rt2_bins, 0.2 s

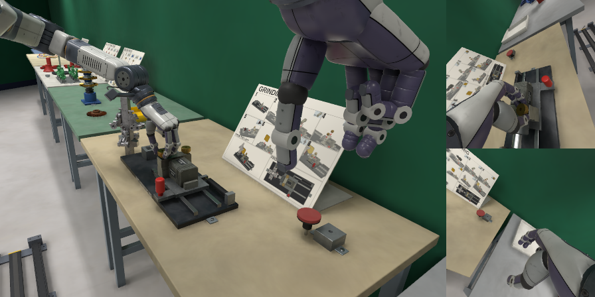R 500 -328 366, 0 0 -100, 98 17 0, 71, tips 15 4 124, 23 90 126, 6 90 125, -10 41 66, -22 39 59. L 438 272 119, 0 0 -100, -70 71 0, 19, tips 16 -29 124, 24 -63 125, 6 -64 125, -10 -40 59, -21 -40 53. Base. Camera 328 -535 466, 32 87 -38, 94 -33 4

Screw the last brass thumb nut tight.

0 128 128 128 128 128 128 66 128 128 128 128 128 128 128 128 128 128 128 128 128 128 128 128 128 128 129 128 77 240 126 136 131 129 124 129 128 125 130 128 128 128 128 127 127 128 128 128
